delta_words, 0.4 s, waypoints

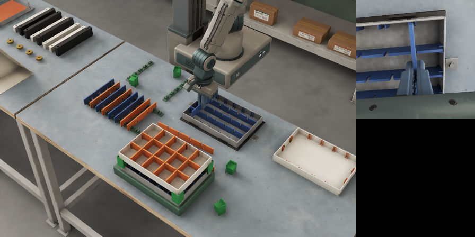R 91 1289 1402, 0 100 0, -78 0 62, 3. Base. Camera 1345, 0 70 72, 100 0 0

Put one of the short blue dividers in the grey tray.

R down 20 close 3 B500500500
